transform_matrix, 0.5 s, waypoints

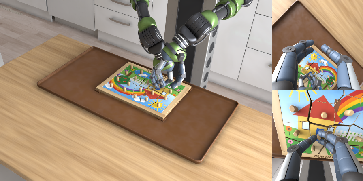R 287 51 39, 1 -4 -100, 25 -97 4, 1, tips 0 -10 145, 12 10 147, -12 7 147. L 453 164 193, 40 11 -91, 59 -79 16, 19, tips 0 19 145, 12 -18 147, -12 -18 146. Base. Camera 1420 594 963, -68 -40 -61, -53 85 4
right matrix: 0.969 0.248 0.013 0.287 0.248 -0.968 -0.041 0.051 0.002 0.043 -0.999 0.039; gripper: 0.001; thumb: 0.000 -0.010 0.145; index: 0.012 0.010 0.147; middle: -0.012 0.007 0.147
left matrix: 0.705 0.588 0.397 0.453 0.599 -0.793 0.110 0.164 0.379 0.160 -0.911 0.193; gripper: 0.019; thumb: 0.000 0.019 0.145; index: 0.012 -0.018 0.147; middle: -0.012 -0.018 0.146
base: 0.000 0.000 0.000

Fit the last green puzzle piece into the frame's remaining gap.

right matrix: 0.969 0.248 0.013 0.287 0.248 -0.968 -0.041 0.052 0.002 0.043 -0.999 0.039; gripper: 0.021; thumb: 0.000 -0.019 0.145; index: 0.012 0.019 0.147; middle: -0.012 0.019 0.146
left matrix: 0.705 0.587 0.397 0.453 0.599 -0.793 0.110 0.164 0.379 0.161 -0.911 0.193; gripper: 0.020; index: 0.012 -0.019 0.146; middle: -0.012 -0.019 0.146
